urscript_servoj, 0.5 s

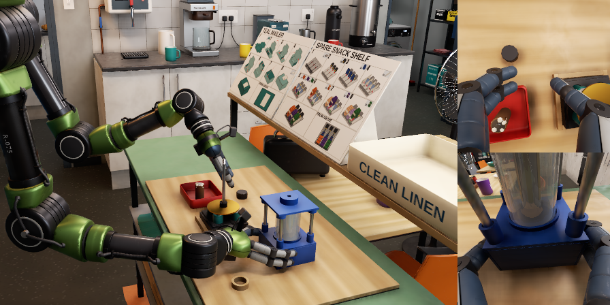R joints 29 -1 89 78 -70 13, 623 -331 42, 96 0 -27, 0 -100 0, 93, tips 0 -54 145, 12 56 147, -12 56 147. L joints -22 17 99 36 -83 99, 602 -48 99, 43 -11 -90, -17 -98 4, 44, tips 0 31 145, 12 -30 147, -12 -29 146. Torso joints 634. Base. Camera 166 -1206 644, 33 87 -35, 94 -35 1
servoj([0.5054, -0.0154, 1.5592, 1.3576, -1.2279, 0.2224]) # right
rq_move(67) # right
set_thumb([0.000, -0.054, 0.145]) # right
set_index([0.012, 0.056, 0.147]) # right
set_middle([-0.012, 0.056, 0.147]) # right
servoj([-0.3795, 0.2967, 1.7333, 0.6327, -1.4404, 1.7245]) # left
rq_move(166) # left
set_thumb([0.000, 0.031, 0.145]) # left
set_index([0.012, -0.030, 0.147]) # left
set_middle([-0.012, -0.029, 0.146]) # left
set_torso([0.634])
set_base([0.000, 0.000, 0.0000])

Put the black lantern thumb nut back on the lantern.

servoj([0.5066, -0.0159, 1.5600, 1.3586, -1.2291, 0.2221]) # right
rq_move(97) # right
set_thumb([0.000, -0.008, 0.136]) # right
set_index([0.012, 0.017, 0.143]) # right
set_middle([-0.012, 0.017, 0.143]) # right
servoj([-0.3006, 0.5636, 1.3087, 0.5541, -1.4137, 2.2034]) # left
rq_move(165) # left
